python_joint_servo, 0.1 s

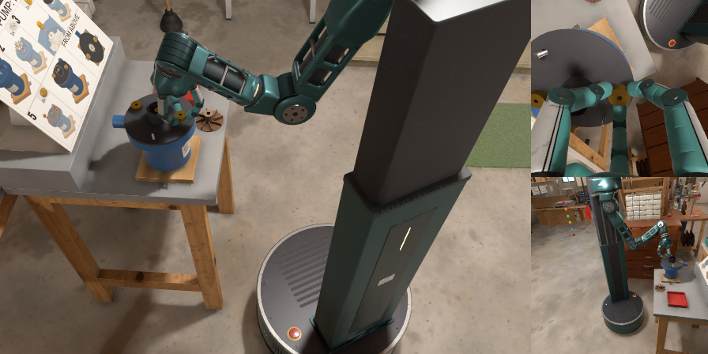R joints -70 19 110 -39 -108 -130, 278 346 203, 0 0 -100, -100 -1 0, 21, tips 0 -19 152, 16 9 152, -16 9 152. Torso joints 774. Base. Camera -533 507 1050, 54 -25 -81, -42 -91 0
arm.servo_j([-1.218, 0.324, 1.926, -0.680, -1.877, -2.276])
arm.gripper.move(0.021)
arm.move_thumb(0.000, -0.019, 0.152)
arm.move_index(0.016, 0.009, 0.152)
arm.move_middle(-0.016, 0.009, 0.152)
torso.move(0.774)
base.move(0.000, 0.000, 0.000)

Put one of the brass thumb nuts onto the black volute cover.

arm.servo_j([-1.210, 0.346, 1.930, -0.686, -1.897, -2.291])
arm.gripper.move(0.006)
arm.move_thumb(0.000, -0.003, 0.144)
arm.move_index(-0.005, -0.003, 0.139)
arm.move_middle(0.006, -0.003, 0.139)
